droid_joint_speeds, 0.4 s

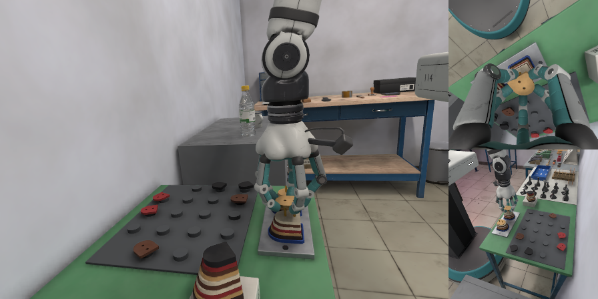R joints -6 30 134 0 16 2, 417 37 77, 0 0 -100, 100 7 0, 39, tips 0 -27 146, 26 -9 146, 16 22 146, -17 23 146, -26 -8 146. Torso joints 651. Base. Camera 417 496 303, 23 -94 -26, -97 -21 -9

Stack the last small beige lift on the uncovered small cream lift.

[0.00, 0.07, -0.02, 0.00, -0.05, 0.00, 0.85, 0.000, 0.000, 0.000, 0.000, 0.000, 0.000, -0.001, 0.003, 0.000, 0.000, 0.000, 0.000, 0.000, 0.000, 0.000, 0.000, 0.000, 0.000, 0.000]
